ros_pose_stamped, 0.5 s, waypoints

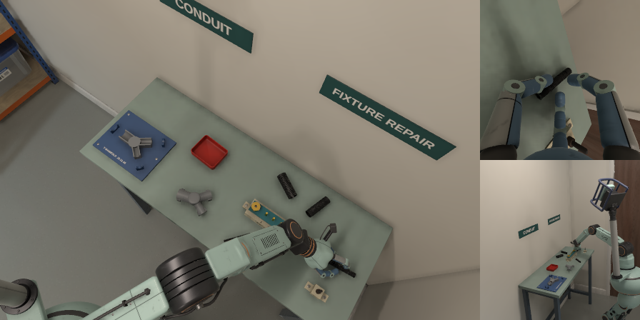R 749 -157 34, 55 -59 -59, -43 -81 41, 27, tips 0 -21 147, 19 11 146, -19 11 146. Base. Camera 373 -82 1079, 24 34 -91, 87 -49 5
pose: {position: {x: 0.7490, y: -0.1571, z: 0.0339}, orientation: {x: 0.883, y: -0.130, z: 0.352, w: 0.281}}
gripper: {position: 0.0272}
thumb: {thumb_x: 0.0000, thumb_y: -0.0215, thumb_z: 0.1469}
index: {index_x: 0.0187, index_y: 0.0109, index_z: 0.1464}
middle: {middle_x: -0.0187, middle_y: 0.0109, middle_z: 0.1464}
base: {forward: 0.0000, left: 0.0000, turn_left: 0.000}

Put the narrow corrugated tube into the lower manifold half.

pose: {position: {x: 0.7566, y: -0.1644, z: 0.0198}, orientation: {x: 0.883, y: -0.129, z: 0.354, w: 0.281}}
gripper: {position: 0.0273}
index: {index_x: 0.0184, index_y: 0.0104, index_z: 0.1471}
middle: {middle_x: -0.0184, middle_y: 0.0103, middle_z: 0.1471}
